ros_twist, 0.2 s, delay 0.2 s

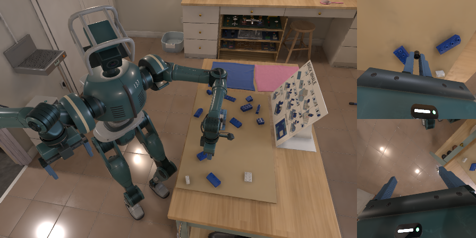R 340 -340 378, 0 0 -100, 0 100 0, 110. L 484 163 72, 0 0 -100, 55 -83 0, 14. Base. Camera 913 -365 1008, -54 45 -71, 68 74 -5

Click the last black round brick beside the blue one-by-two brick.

right_twist: {linear: {x: 0.000, y: 0.000, z: 0.000}, angular: {x: 0.00, y: 0.00, z: 0.00}}
right_gripper: {position: 0.110}
left_twist: {linear: {x: -0.175, y: 0.218, z: 0.011}, angular: {x: 0.01, y: 0.00, z: 0.03}}
left_gripper: {position: 0.000}
cmd_vel: {linear: {x: 0.000, y: 0.000}, angular: {z: 0.00}}
